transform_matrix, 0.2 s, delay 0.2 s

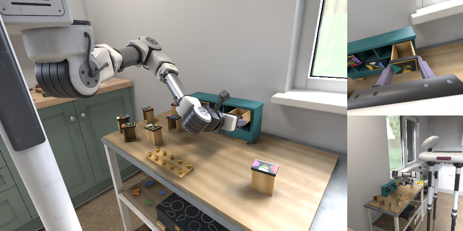R 699 -159 135, 94 -1 -33, -1 -100 0, 59. Base. Camera 99 -490 427, 63 69 -36, 71 -70 -8
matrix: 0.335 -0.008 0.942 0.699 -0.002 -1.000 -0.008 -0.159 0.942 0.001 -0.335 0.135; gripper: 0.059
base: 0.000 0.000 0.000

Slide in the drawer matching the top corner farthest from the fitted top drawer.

matrix: 0.334 -0.008 0.943 0.706 -0.002 -1.000 -0.008 -0.159 0.943 0.001 -0.334 0.135; gripper: 0.044
